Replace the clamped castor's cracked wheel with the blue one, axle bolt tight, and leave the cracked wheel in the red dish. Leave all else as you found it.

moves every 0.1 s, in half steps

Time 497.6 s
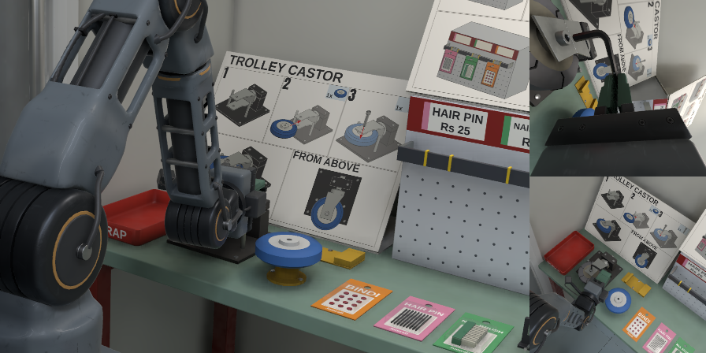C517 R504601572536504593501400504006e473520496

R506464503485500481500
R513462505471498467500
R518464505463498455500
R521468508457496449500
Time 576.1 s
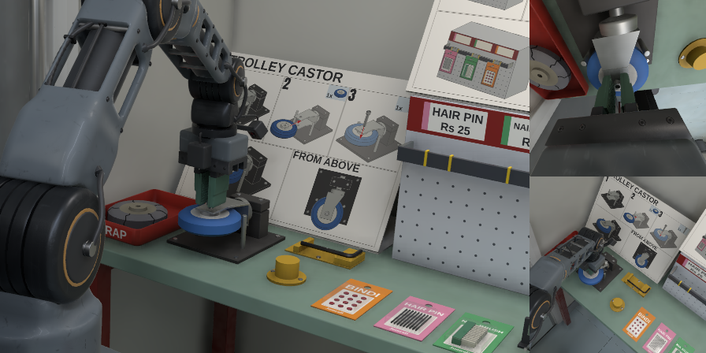C517 R488611578500600500586500448012e467525505

hold
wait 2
R499502499500508500500
R499502499500546500500
R499502499500586500500
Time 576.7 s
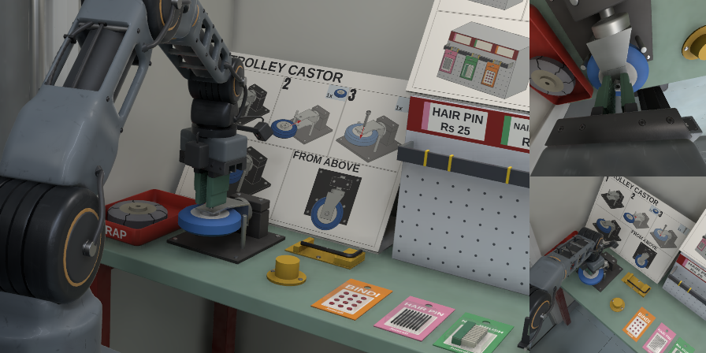C517 R488611578500600500578500438012e467525504

R499502499499608501500
R499502499500614503500
R499502499500616503500
R499502499500616500500
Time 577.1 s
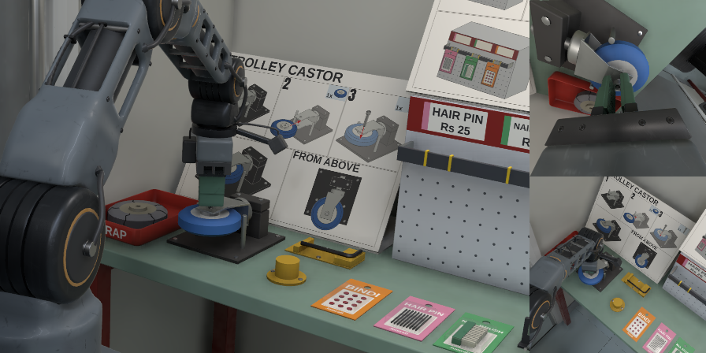C517 R488611578500600500499500400012e467525504

R500502497500614500500
R500502497500614503500
R500502497500614503500
R499502499499614501500
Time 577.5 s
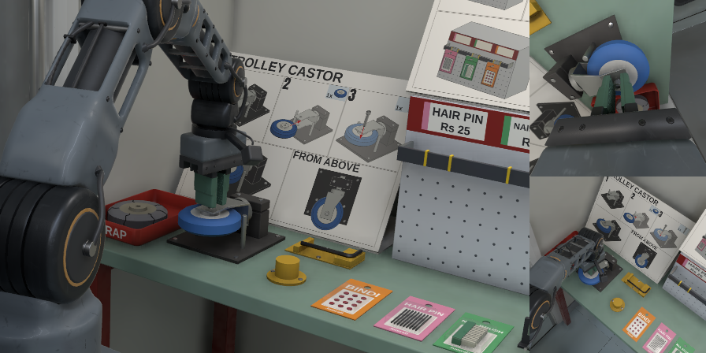C517 R488611578500600501426500432012e467525504

R499502499499614501500
R499502499500614503500
R499502499500614503500
R499502499499616501500
